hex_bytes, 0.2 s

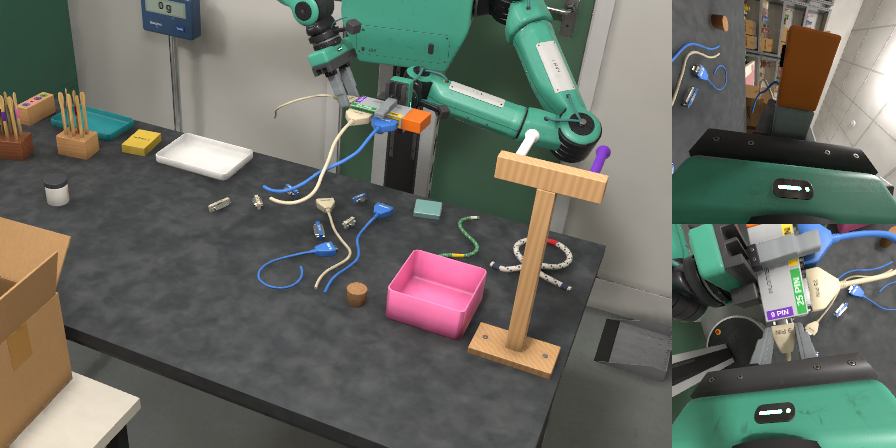R 62 762 1690, 41 88 -25, -51 -1 -86, 32. L 127 769 1595, -44 0 -90, -1 -100 0, 26. Camera 1003, 2 54 84, 100 -4 0

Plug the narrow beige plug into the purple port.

7FF7FA8027F98057FDCBC800800800800800800FDF
